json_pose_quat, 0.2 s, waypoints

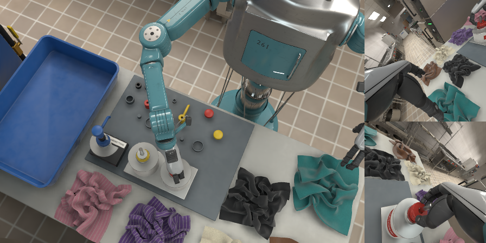R 621 -144 1065, 0 -1 -100, 77 64 -1, 33, tips 14 23 124, 24 71 125, 7 71 126. L 380 319 1244, 0 0 -100, -100 0 0, 96, tips 15 12 123, 21 -106 124, 4 -106 125. Base. Camera 868 -6 2198, -34 -16 -93, -43 90 0
{"right": {"position": [0.621, -0.144, 1.065], "rotation": [0.001, 0.426, 0.905, -0.006], "gripper": 0.033, "thumb": [0.014, 0.023, 0.124], "index": [0.024, 0.071, 0.125], "middle": [0.007, 0.071, 0.126]}, "left": {"position": [0.380, 0.319, 1.244], "rotation": [0.000, 0.707, -0.707, 0.001], "gripper": 0.096, "thumb": [0.015, 0.012, 0.123], "index": [0.021, -0.106, 0.124], "middle": [0.004, -0.106, 0.125]}, "base": [0.000, 0.000, 0.000]}

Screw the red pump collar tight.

{"right": {"position": [0.620, -0.145, 1.057], "rotation": [-0.003, 0.585, 0.811, -0.002], "thumb": [0.015, 0.023, 0.124], "middle": [0.006, 0.070, 0.125]}, "left": {"position": [0.381, 0.318, 1.244], "rotation": [0.000, 0.707, -0.707, 0.000]}}
